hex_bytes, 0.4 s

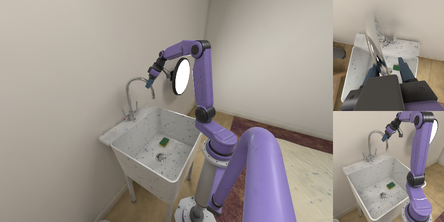R -122 286 798, -49 87 9, 18 1 98, 54. Camera 898, 0 53 85, 100 0 0

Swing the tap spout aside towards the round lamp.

8DAAB787A98880455299C
